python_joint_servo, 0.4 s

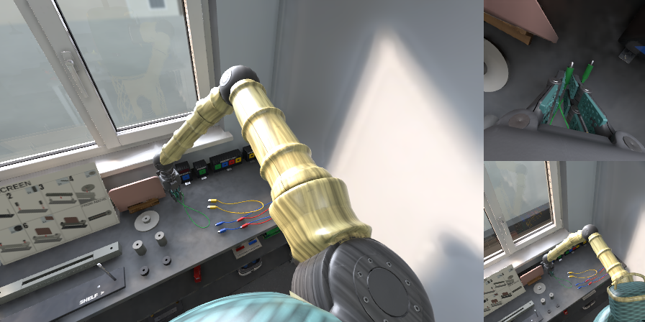R joints 105 29 31 85 -66 -43 43, 809 -280 45, 0 -1 -100, -9 -100 1, 9. Torso joints 748. Camera 111 -60 844, 54 -53 -66, -70 -72 0
arm.servo_j([1.826, 0.508, 0.549, 1.490, -1.146, -0.745, 0.758])
arm.gripper.move(0.009)
torso.move(0.748)

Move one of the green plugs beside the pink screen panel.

arm.servo_j([1.777, 0.479, 0.567, 1.466, -1.158, -0.731, 0.733])
arm.gripper.move(0.000)
